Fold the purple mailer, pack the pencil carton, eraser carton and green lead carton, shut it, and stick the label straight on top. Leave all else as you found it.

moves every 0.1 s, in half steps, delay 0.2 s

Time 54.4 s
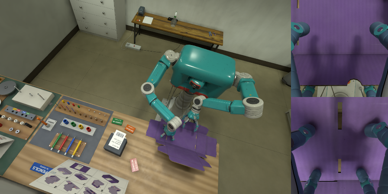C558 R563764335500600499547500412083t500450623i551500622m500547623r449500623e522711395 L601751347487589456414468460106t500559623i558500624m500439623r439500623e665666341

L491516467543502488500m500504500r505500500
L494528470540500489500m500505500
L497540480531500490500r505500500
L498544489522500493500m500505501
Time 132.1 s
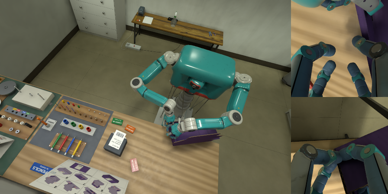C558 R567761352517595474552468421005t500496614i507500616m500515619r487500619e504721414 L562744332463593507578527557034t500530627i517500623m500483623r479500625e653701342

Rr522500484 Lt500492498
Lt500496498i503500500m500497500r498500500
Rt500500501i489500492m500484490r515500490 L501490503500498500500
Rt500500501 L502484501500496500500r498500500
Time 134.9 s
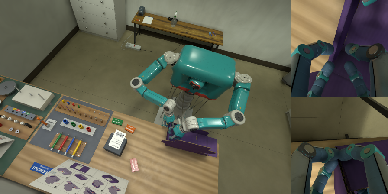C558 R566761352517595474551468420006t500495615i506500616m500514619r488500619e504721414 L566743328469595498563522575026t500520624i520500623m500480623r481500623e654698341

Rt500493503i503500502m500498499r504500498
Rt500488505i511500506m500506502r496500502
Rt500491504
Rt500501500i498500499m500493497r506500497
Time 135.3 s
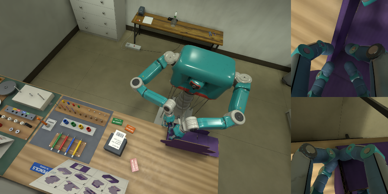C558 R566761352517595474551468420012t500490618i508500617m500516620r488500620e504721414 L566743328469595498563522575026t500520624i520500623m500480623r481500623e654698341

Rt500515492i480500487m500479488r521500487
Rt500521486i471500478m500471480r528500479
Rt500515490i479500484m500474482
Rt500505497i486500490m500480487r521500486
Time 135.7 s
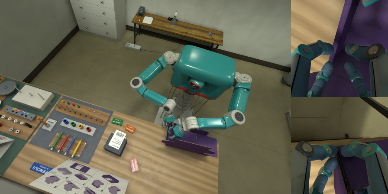C558 R566761352517595474551468420009t500493617i507500617m500516620r488500620e504721414 L566743328469595498563522575026t500520624i520500623m500480623r481500623e654698341

Rt500501500i490500494m500485492r516500490
Ri489500493m500484491r517500489 L497496503500504500500
Rt500505497i486500491m500481489r519500487 L487496508500518500500
Rt500508495i483500488m500478486r522500484 L477494511500530500500
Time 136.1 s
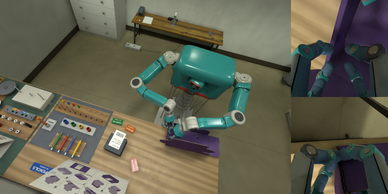C558 R566761352517595474551469420007t500494616i507500617m500515620r488500620e504721414 L566743328469595498563522574026t500520624i520500623m500480623r481500623e654698341

Rt500510493i480500485m500475482r525500480 L481494510498526499500
hold
L499496502500502500500
hold
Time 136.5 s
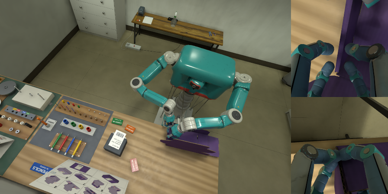C558 R566761352517595474551468420006t500495616i507500617m500514619r488500620e504721414 L562743330469595503575522563026t500520624i520500623m500480623r481500623e650698344

Rt500505497i485500490m500481488r520500486
R501498503500500500500t500503499i488500493m500484491r517500489
L504498499500496500500
Rt500506496i485500490m500481488r520500486 L504498499500494500500
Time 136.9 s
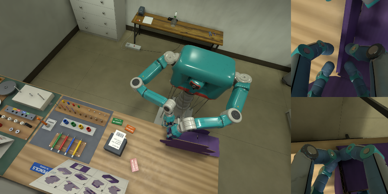C558 R566761352517595474551469420006t500495616i507500617m500515620r488500620e504721414 L562742330469595503575522563026t500520624i520500623m500480623r481500623e650697344

Rt500508494i482500487m500477485r523500483 L497498503500508500500
Rt500510492i480500484m500475482r526500480 L491496507500514500500
hold
L499496502
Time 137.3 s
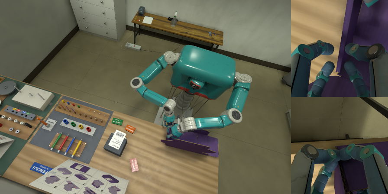C558 R567761352517595474551469420006t500495616i507500617m500515620r488500620e504721414 L562743330469595504576522561026t500520624i520500623m500480623r481500623e649697344

Rt500503498i487500491m500483489r518500487
R500496500t500502499i488500493m500484491r517500489
hold
R501498503500500500500t500505496i486500490m500481488r519500486
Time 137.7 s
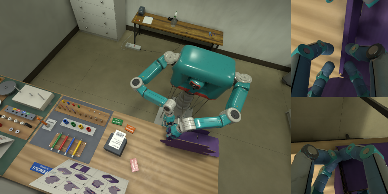C558 R566761352517595474551469420006t500496616i507500617m500515620r488500620e504721414 L561742330469595505577522560026t500520624i520500623m500480623r481500623e649697344

R501498503t500508494i482500486m500477484r523500483
Rt500510493i480500484m500475482r526500480 L507498498500492500500
Rm500475482 L511498498500488500500
Rt500506496i482500487m500478485r523500483 L499496502500504500500
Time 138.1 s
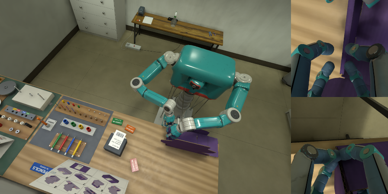C558 R566761352517595474551469420005t500496616i507500617m500515620r488500620e504721414 L561742330469595505577522560026t500520624i520500623m500480623r481500623e649697344

Rt500502499i488500492m500484491r517500489 L484496509500522500500
L481500510500524500500
L489504507500516500500
Rt500504497i487500491m500482489r518500488 L495508502
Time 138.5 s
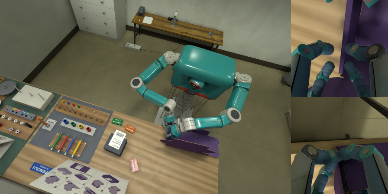C558 R566761352517595474551469420006t500495616i507500617m500515620r488500620e504721413 L560743331470595507580522556026t500520624i520500623m500480623r481500623e646697346

Rt500507495i484500488m500479486r521500485 L499510504
Rt500509493i481500485m500476483r524500481 L502512501
Rt500509493i480500484m500475482r525500480 L503512499
Rt500504497i486500490m500481488r519500487 L502516501498500499500r499500500
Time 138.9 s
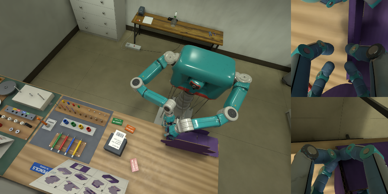C558 R566761352517595474552469420006t500496616i507500617m500515620r488500620e504721414 L559745331470595508583522552026t500520623i520500623m500480623r481500623e645698347

Rt500502499i488500492m500484490r517500489 L500520500
Rt500504497i485500490m500481488r520500486 L501524498r497500501
Rt500507495i482500487m500478485r523500483 L503528499500500500500t500504502r496500502
Rt500509493i480500484m500476482r525500480 Lt500506503r494500503
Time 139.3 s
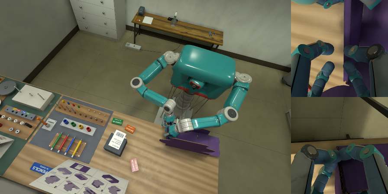C558 R566761352516595474551469420006t500495616i507500617m500514620r488500620e504721414 L559746331470595508583522551022t500516621i520500623m500480623r484500621e645699347

Rm500476483 Lr491500504
Rt500506496i483500487m500479486r522500483 L501512503t500501500r487500506
Rt500508494i480500484m500476483r525500480 Lr484500507
Lt500499499r482500508
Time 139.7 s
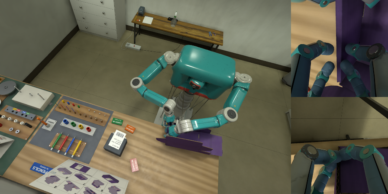C558 R566761352517595474551469420004t500496615i506500617m500514619r489500620e504721414 L559748331469595507583523551027t500521624i520500623m500480623r489500618e646700346

L504506501t500499500r480500509
L506502500r479500509
Rt500506496i483500487m500479486r522500483 L508500501r477500509
Rt500502499i489500492m500485491r516500489 L507498498
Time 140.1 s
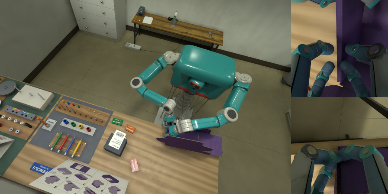C558 R567761352517595474551469420004t500496615i506500617m500514619r489500620e504721414 L560747331470595507583523551026t500520623i520500623m500480623r485500621e646700346

L506486500r503500499
L508484501r511500496
Rm500484491 L509486499
L509486499r506500498
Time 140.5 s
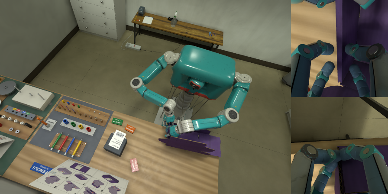C558 R566761352517595474551469420006t500495616i507500617m500515619r489500620e504721414 L561747331470595508583522551026t500520623i520500623m500480623r474500626e648699345

L511486500r503500499
L511484500
L515472499
L519458500
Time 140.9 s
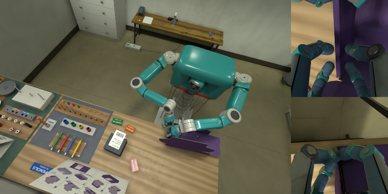C558 R566761352517595474551469420006t500495616i507500617m500515620r489500620e504721414 L563744330470595508583522551026t500520623i520500623m500480623r480500623e650698344

L523452502
L527452503501498498500
L554456502504480495500
L587464501509462493500
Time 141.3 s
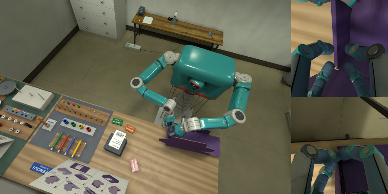C558 R566761352517595474551469420006t500495616i507500617m500515620r489500620e504721414 L568735330470595508583522552026t500520623i520500623m500480623r480500623e655694341

R503496503501500504500 L606470500512452489500
R504496506502498507500 L604472501512450489500
R504496508501498509500 L595478502512446491500
R504496508501498509500 L587484501512444496500
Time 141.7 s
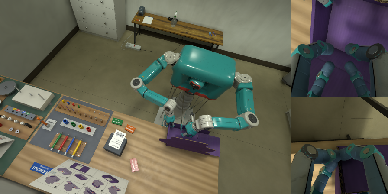C558 R567761353514596475553471420006t500495616i507500617m500515620r489500620e505720413 L588729329475597506563512577026t500520623i520500623m500480623r480500623e673691334

R504496508501498509500 L580490503511442500500
R504496508501498509500 L573494503511442500500
R504496508502500507500 L569494503511442500500
R504496508502500507500 L569494503511442500500
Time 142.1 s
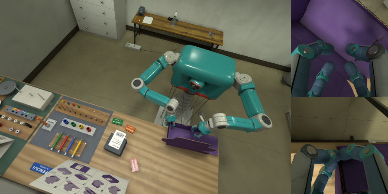C558 R567761354508597476556476421006t500495616i507500617m500515620r489500620e506719410 L606727329475597503525504597026t500520623i520500623m500480623r480500623e690691332

R504498508503498510500 L564498504515442501500
R504498508503498510500 L559502506520444503500
R504496508501498509500 L552504510525448502500
R502496507501498509500 L547506512528448504500
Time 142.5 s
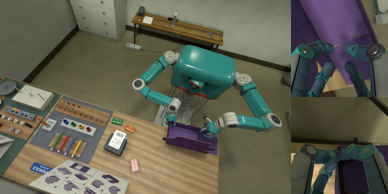C558 R568761355502598478558481420006t500495616i507500617m500514620r489500620e508718408 L619727329473596502483493598026t500520623i520500623m500480623r480500623e705691334

R502496505 L540510514530450504500
L537512515533452508500
L534514516535454508500
L532514518535454508500
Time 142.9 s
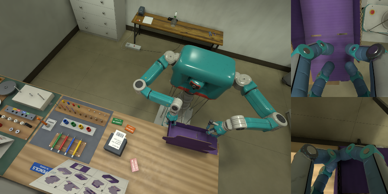C558 R568761356498598479559484421006t500495616i507500617m500515619r489500619e509717407 L628729332467594513449471581026t500520623i520500623m500480623r480500623e716694337

R499498502 L530514517535456508500
L530514517535456508500
L530514517537454509500
L531514520537454509500
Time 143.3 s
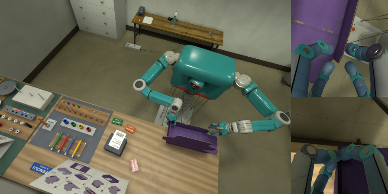C558 R568761356498598479559484421006t500495616i507500617m500514619r489500619e509717407 L635733335456586524429450549026t500520623i520500623m500480623r480500623e728698342

L529516519535456508500
L529516519535456508500
L529514519537456509500
L531514520537456509500
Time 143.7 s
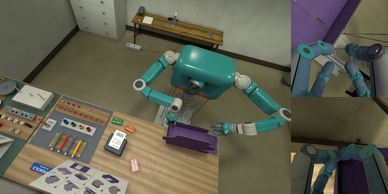C558 R568761356498598479559484421006t500495616i507500617m500515619r489500619e509717407 L641736339442576529422437508026t500520623i520500623m500480623r480500623e740699350

L529514519535456508500
L529516521535454508500
L529516521535454508500
L527514518533458509500
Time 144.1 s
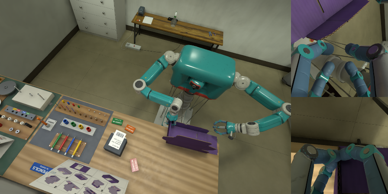C558 R568761356498598479559484421006t500495616i507500617m500514619r489500619e509717407 L647740343428564526431437464026t500520623i520500623m500480623r480500623e751698360

L519508513521474505500
hold
hold
hold
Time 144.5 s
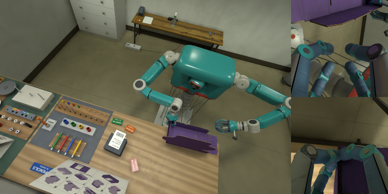C558 R568761356498598479559484421006t500495616i507500617m500515619r489500619e509717407 L650742345421557520443442442026t500520623i520500623m500480623r480500623e756694367

Ri489500493m500485491r515500490 Lt500495500i496500500m500504500r504500500
Rt500489505i503500502m500498499r501500499 Li495500500r505500500
Rt500462510i534500509m500527506r471500506 Lm500505500
Rt500448508i552500507m500547505r450500505 Lt500494497i491500496m500509496r509500496
